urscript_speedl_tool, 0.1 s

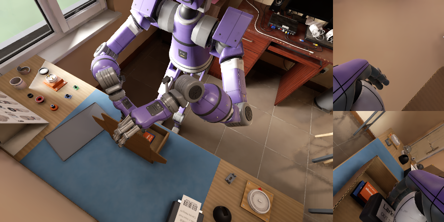R -102 668 317, -12 95 -29, 86 -5 -51, 42, tips 15 15 125, 21 72 125, 4 72 125, -12 73 121. L -64 473 193, -43 84 -33, 70 54 47, 90, tips 15 6 124, 21 -99 125, 4 -99 125, -12 -100 122. Base. Camera 786, 8 86 50, 100 -9 0

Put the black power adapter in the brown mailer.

speedl(in_tool([0.000, 0.000, 0.000, 0.00, 0.00, 0.00]), a=5) # right
rq_move(184) # right
set_thumb([-0.021, 0.005, 0.003]) # right
set_index([0.013, 0.004, 0.001]) # right
set_middle([0.000, 0.000, 0.000]) # right
set_ring([0.000, 0.000, 0.000]) # right
speedl(in_tool([0.000, 0.000, 0.000, 0.00, 0.00, 0.00]), a=5) # left
rq_move(17) # left
set_thumb([0.000, 0.000, 0.000]) # left
set_index([0.000, 0.000, 0.000]) # left
set_middle([0.000, 0.000, 0.000]) # left
set_ring([0.000, 0.000, 0.000]) # left
set_base([0.000, 0.000, 0.00])
